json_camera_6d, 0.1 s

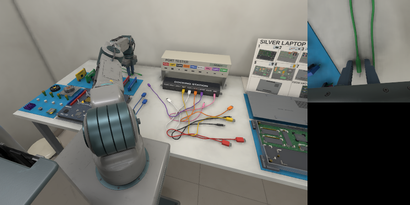R -163 -208 1090, 2 76 65, 59 -53 61, 24. Base. Camera 550, -3 -76 -64
{"arm": {"position": [-0.163, -0.208, 1.090], "rotation": [-0.809, -0.365, 0.461, 0.587, -0.533, 0.609], "gripper": 0.024}, "base": [0.000, 0.000, 0.000]}

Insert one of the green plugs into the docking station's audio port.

{"arm": {"position": [-0.163, -0.206, 1.093], "rotation": [-0.809, -0.365, 0.461, 0.587, -0.530, 0.612], "gripper": 0.024}, "base": [0.000, 0.000, 0.000]}
